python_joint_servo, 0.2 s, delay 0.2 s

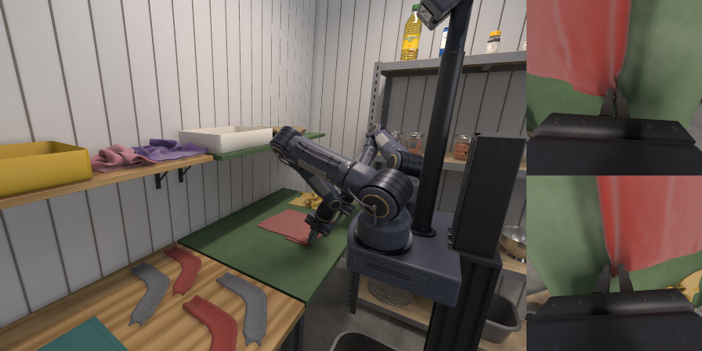R joints 54 58 31 136 -146 49 14, 343 -260 27, 36 -2 -93, 93 -5 36, 14. L joints -11 75 24 120 -119 55 42, 356 -14 27, 36 -2 -93, -93 6 -36, 4. Torso joints 590. Base. Camera -39 904 585, 56 -79 -27, -82 -58 1
right.servo_j([0.949, 1.018, 0.534, 2.380, -2.543, 0.856, 0.240])
right.gripper.move(0.014)
left.servo_j([-0.192, 1.306, 0.422, 2.098, -2.082, 0.955, 0.742])
left.gripper.move(0.004)
torso.move(0.590)
base.move(0.000, 0.000, 0.000)

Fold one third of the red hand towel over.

right.servo_j([0.936, 0.990, 0.541, 2.391, -2.506, 0.844, 0.234])
right.gripper.move(0.036)
left.servo_j([-0.189, 1.283, 0.432, 2.098, -2.033, 0.938, 0.709])
left.gripper.move(0.033)
